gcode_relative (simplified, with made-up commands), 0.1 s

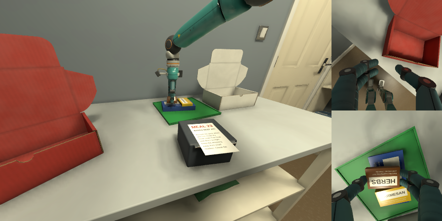R 531 -483 891, 1 0 -100, 67 -74 1, 68, tips 0 -51 145, 12 35 147, -12 35 146. L 440 144 965, 40 -19 -90, 13 -96 26, 36, tips 0 27 145, 12 -26 146, -12 -26 146. Base. Head -46 25. Camera 172 -66 1070, 63 -65 -42, -72 -70 0

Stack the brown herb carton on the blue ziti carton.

T1 G91 G1 X3.3 Y-1.6 Z-5.1 A0.2 B0.3 C2.1 S53.5
T2 G91 G1 X0.0 Y0.0 Z0.0 A0.0 B0.0 C0.0 S36.6
